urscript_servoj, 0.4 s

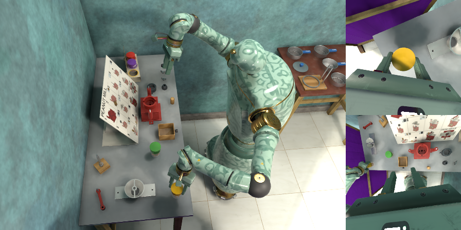R joints 137 16 -73 75 -121 130 -166, 518 -35 406, 27 21 -94, 14 -97 -18, 40. L joints 127 66 -117 111 107 -99 127, 528 400 77, 21 26 -94, 78 -62 0, 56. Torso joints 213. Base. Camera 627 831 1259, -10 -58 -81, -99 14 1
servoj([2.3862, 0.2767, -1.2720, 1.3129, -2.1095, 2.2726, -2.9001]) # right
rq_move(162) # right
servoj([2.2127, 1.1460, -2.0501, 1.9331, 1.8616, -1.7271, 2.2200]) # left
rq_move(126) # left
set_torso([0.213])
set_base([0.000, 0.000, 0.0000])

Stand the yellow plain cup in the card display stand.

servoj([2.4361, 1.1149, -2.0409, 1.8806, 2.1330, -1.9394, 2.2283]) # left
rq_move(132) # left
set_base([0.000, 0.000, 0.0005])
